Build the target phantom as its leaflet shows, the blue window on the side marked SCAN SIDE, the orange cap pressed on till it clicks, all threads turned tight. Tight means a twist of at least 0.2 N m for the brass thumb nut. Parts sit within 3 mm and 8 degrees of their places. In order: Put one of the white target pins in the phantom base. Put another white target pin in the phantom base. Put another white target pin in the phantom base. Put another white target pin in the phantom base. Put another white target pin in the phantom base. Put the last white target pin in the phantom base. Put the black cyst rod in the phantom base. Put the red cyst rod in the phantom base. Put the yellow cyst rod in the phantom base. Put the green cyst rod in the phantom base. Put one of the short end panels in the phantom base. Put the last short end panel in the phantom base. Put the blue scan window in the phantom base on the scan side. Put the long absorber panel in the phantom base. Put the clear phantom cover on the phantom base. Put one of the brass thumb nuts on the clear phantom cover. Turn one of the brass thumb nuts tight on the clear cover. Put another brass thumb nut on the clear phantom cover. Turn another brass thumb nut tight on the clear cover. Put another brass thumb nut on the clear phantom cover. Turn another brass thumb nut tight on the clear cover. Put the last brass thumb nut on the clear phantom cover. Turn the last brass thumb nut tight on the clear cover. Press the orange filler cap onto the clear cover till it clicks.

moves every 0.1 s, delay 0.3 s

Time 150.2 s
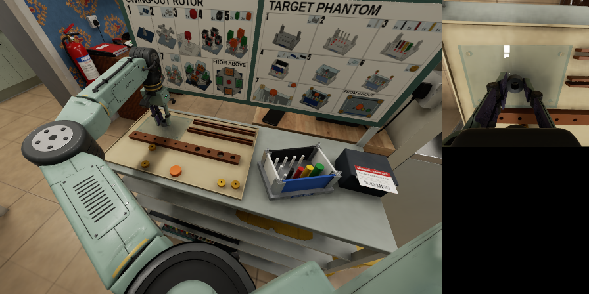C548 R439614392500600500596500472030e425563304 E477547

R506453496
R514449492500499500500
R523455488500498500500e506475495
R533463483500497500500e503476492
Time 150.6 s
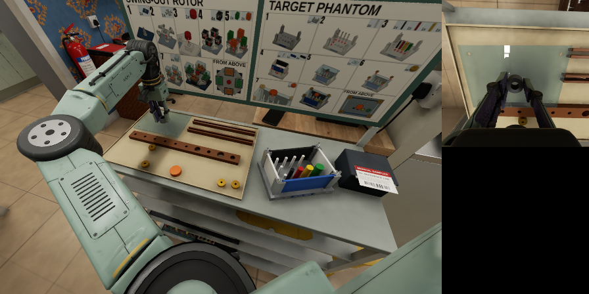C548 R439607392500600500596500472030e426559304 E477547

R540471478500496500500e501481491
R543481476499496500500e500487492
R545489475499496500500e500489493
R547494474499495499500e500491494
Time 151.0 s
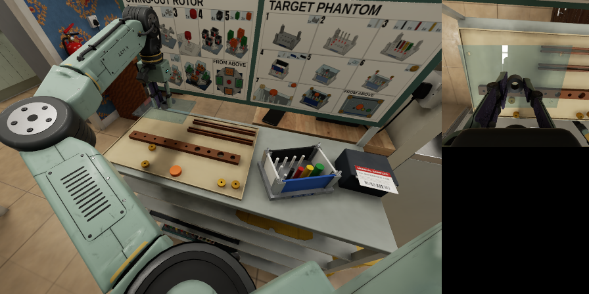C548 R448587387500600501597500475030e428549302 E477547

R548497473499495499500e501493496
R549499474500495499500e503493499
R549500474500495499500e505492501
R548500474499496499500e508491503
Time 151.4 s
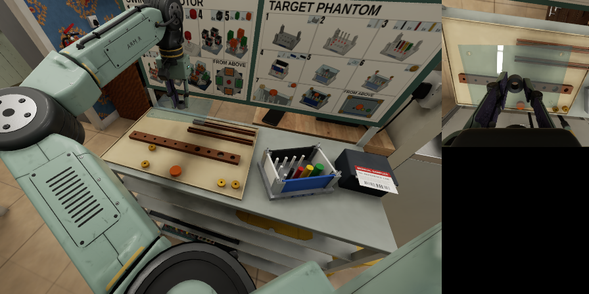C548 R470582375499600500598501482030e428543298 E477547

R548499474499496499500e510493506
R549499474500495500500e510503513
R548500474500495500500e512503515
R548500474499496499500
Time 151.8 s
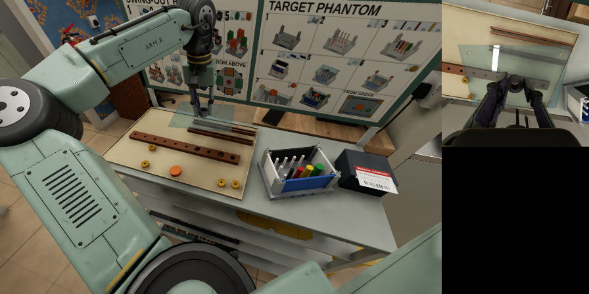C548 R490582364500600500599500489030e431539299 E477547

R548499474499496499500e518499517
R549499473500495499500e521504521
R548501474500495500500e523499518
R547501474500496500500e527500520
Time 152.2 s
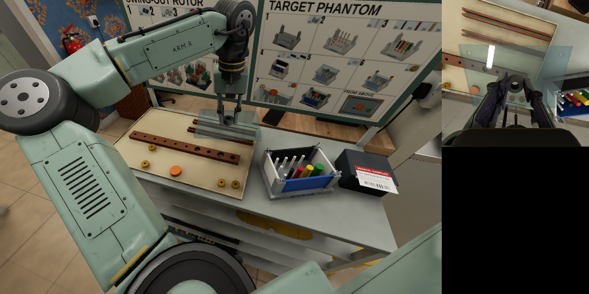C548 R508582354500600500600501495030e435539304 E477547

R547500474500496500500e529504522
R548501474500495499500e532499519
R548503475500495499500e535501519
R546504475500496499500e538506521
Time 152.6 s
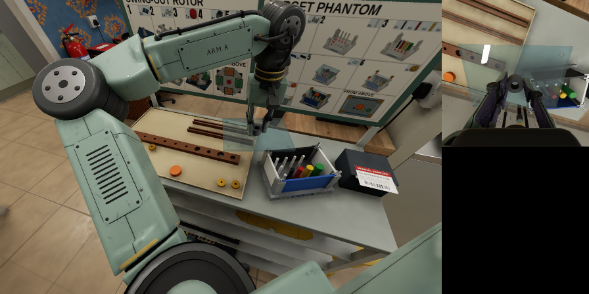C548 R531582341499600500600501503030e449540315 E477547

R543506477499496499500e536503516
R532508483
R519508489500498500500
R508507495
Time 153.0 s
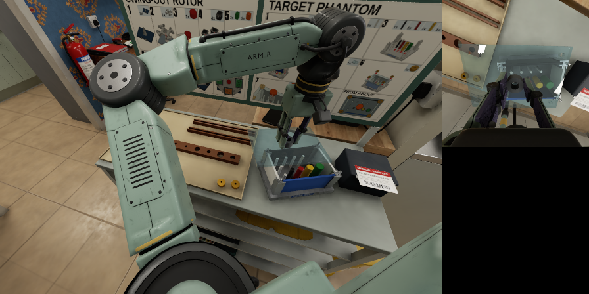C548 R551584330500600500600500510030e465540322 E477547

R502507499
hold
R499502500
R500500500
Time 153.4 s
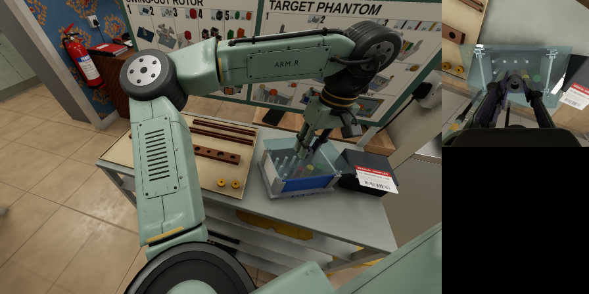C548 R558587326500600500599500513030e469540324 E477547

hold
hold
hold
R500502500500499500500
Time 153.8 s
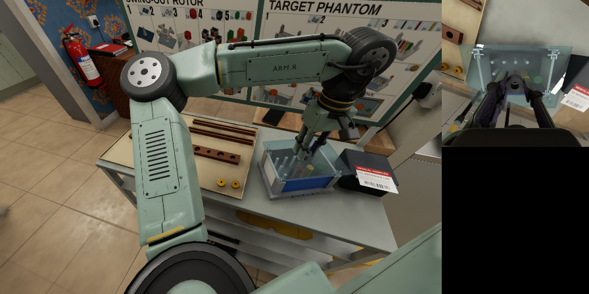C548 R558588326500600500599500513030e469541324 E477547

R500505500
R500508500500499500500
R500509500
R500509500
R500508500
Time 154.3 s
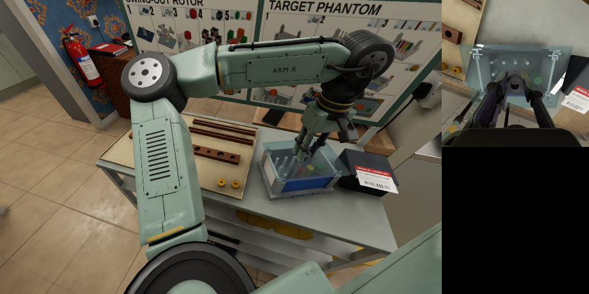C548 R558590326500600500599500514030e469541324 E477547

R500504500
R500501500
hold
hold
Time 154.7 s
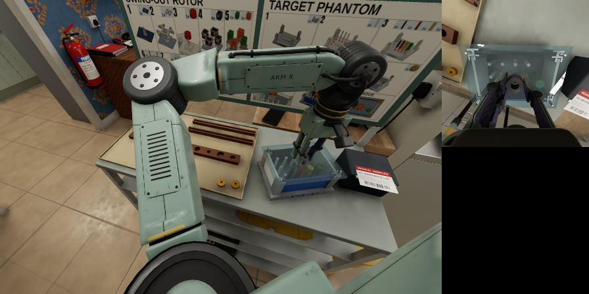C548 R558594326500600500599500514030e469543325 E477547

R500502500500500500512
hold
R500501500
hold
hold
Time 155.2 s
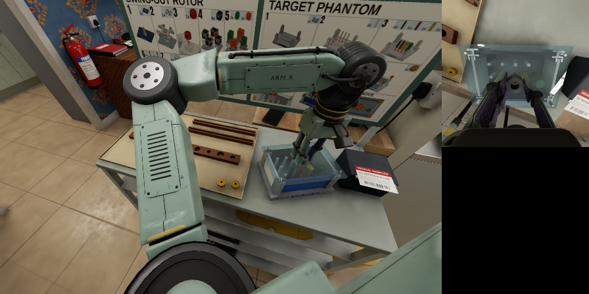C548 R558594326500600500599500514033e469543325 E477547

hold
R500495500
R500486500
R497477499500503500500
R493471499500507500500e495490494
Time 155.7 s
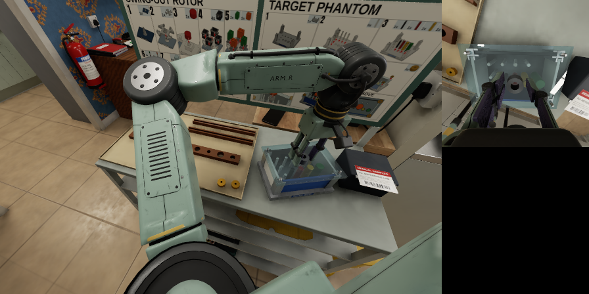C548 R558594326500600500599500514042e469543325 E477547

R484474497500516500494e487495494
R472485495500527500500
R463494493500535500500
R460498493500538500500e468522496
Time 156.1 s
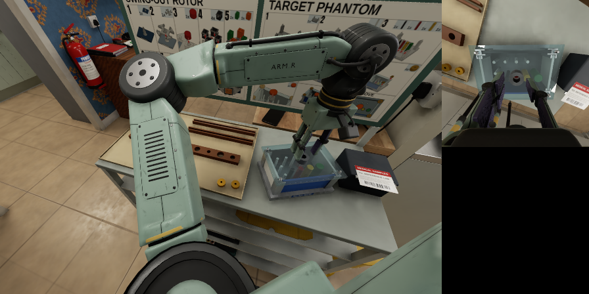C548 R557585326500600500600500509042e468540323 E477547

R459500492500540501500e464512488
R459501492500540501500e461501479
R459504492499540501500e460498474
R459508492499540501500e461502473
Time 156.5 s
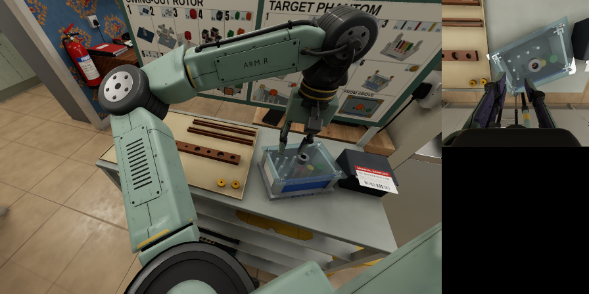C548 R541581323501600501590499457036e452548320 E477547

R460517492500539501500e461510473
R462528493500537501500e462513471
R468539494500532501500e466510470
R477546496499523501500e474516479
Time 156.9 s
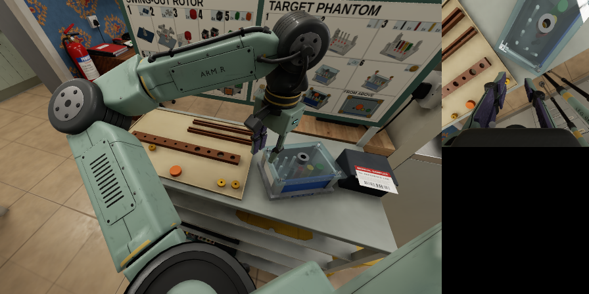C548 R523584320501600500551500414036e435549309 E477547

R487543497500513500500e485522491
R494533499500505500500e493519498
R498521500500502500500
R500512500
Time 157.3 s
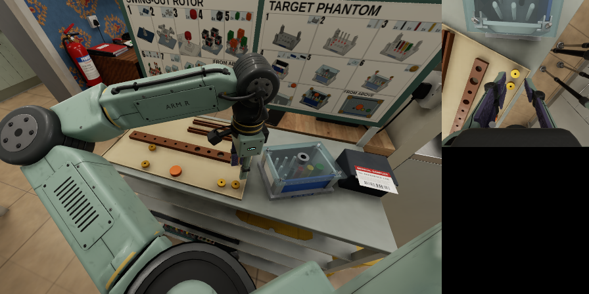C548 R512598318500600500515500401036e425554301 E477547

R500506500
R500504500
hold
hold
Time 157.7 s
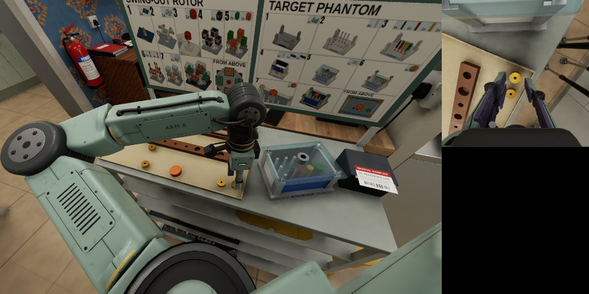C548 R510609317500600500509500400036e422561300 E477547

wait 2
R500505500
R500511501
R500514501
R500513500
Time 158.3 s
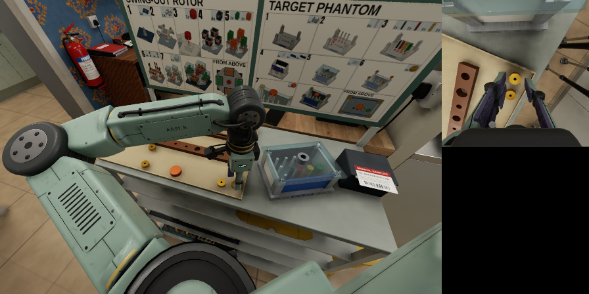C548 R510610318500600500509500400036e422561300 E477547

R500508499
hold
hold
R500500500500500500479
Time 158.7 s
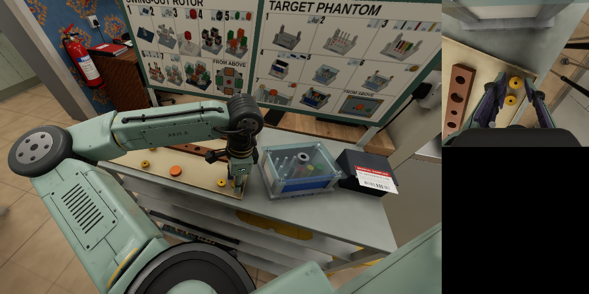C548 R510615318500600500509500400036e422564301 E477547

hold
hold
hold
hold
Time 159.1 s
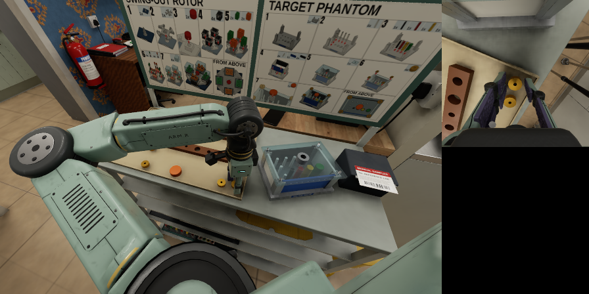C548 R510616318500600500509500400033e422564301 E477547

hold
hold
hold
R500492501500499500500
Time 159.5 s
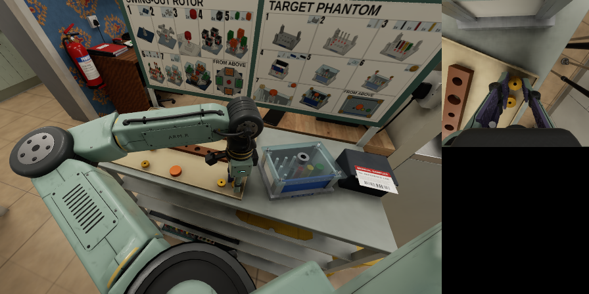C548 R510616318500600500509500400025e422564301 E477547

R500482500
R502468499500496500500e504479498
R504457499500492500500e507471498
R507451499500484500500e511464497
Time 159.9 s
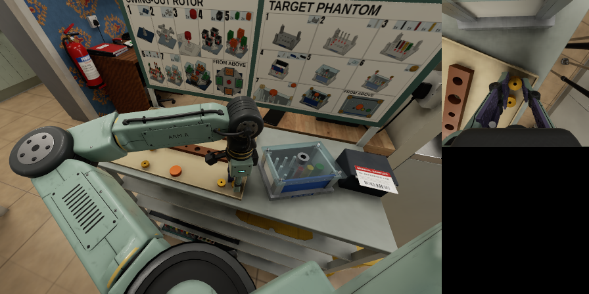C548 R510613318500600500510500401024e422562300 E477547

R510452497499476500500e513461496
R514460496499469500500e515458493
R516470496500465500500e516468498
R517479496500462500500e516481505
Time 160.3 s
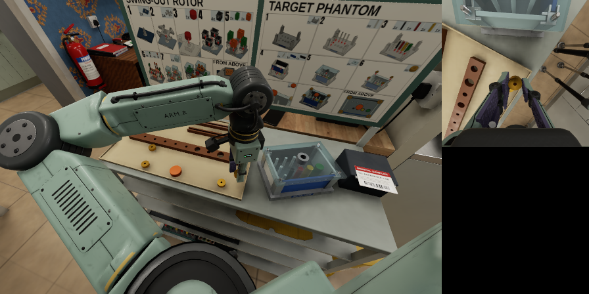C548 R512598317500600501522501402024e424552299 E477547

R516487496500463500500e515494512
R516492496500463500500e514501516
R516495496500463500500e514501515
R516498496500463499500e513497510
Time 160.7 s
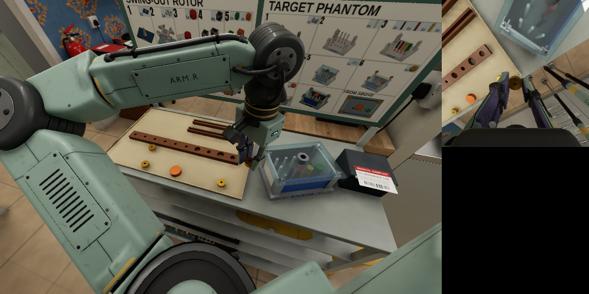C548 R519583315500600500571500430024e433538300 E477547

R516500496500463499500e513500512
R516500496500463500500e515504516
R516501496500464500500e515504515
R516501496500464500500e514499510
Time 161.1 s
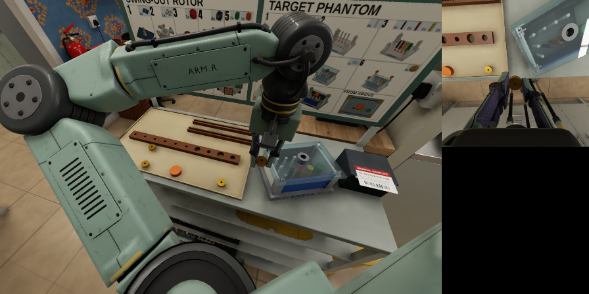C548 R526581313500600500598500478024e439538306 E477547

R516501496500464499500e514500510
R516502496500464499500e514502511
R514504496500466500500e513499509
R510505497500475500500e509497504
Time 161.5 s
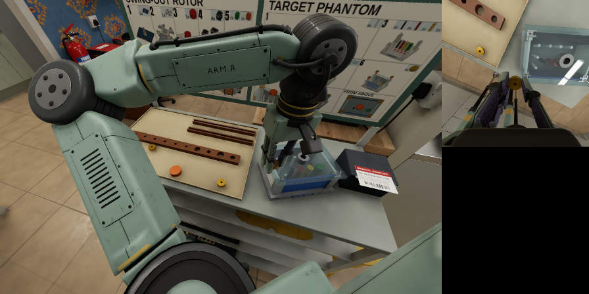C548 R532582312500600500597500524024e444538310 E477547

R507505498500484499500e506502504
R503505499500492499500e504509507
R501506500e503512508
R500505500500500500500e502508505
